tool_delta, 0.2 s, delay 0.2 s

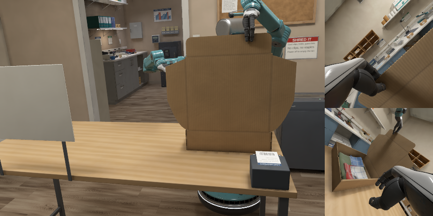R 34 294 1508, 10 97 -24, 38 -26 -89, 36, tips 15 22 124, 21 72 125, 4 72 125. L 336 46 1105, -9 94 -33, 23 34 91, 0, tips 15 -38 124, 21 -51 125, 4 -51 125. Base. Camera 536, -2 27 96, 100 7 0

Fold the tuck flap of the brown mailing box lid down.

R500500500500500500501t500500500i500500500m500500500 L500502497503500500500t502482493i498512495m500506497 B500500500
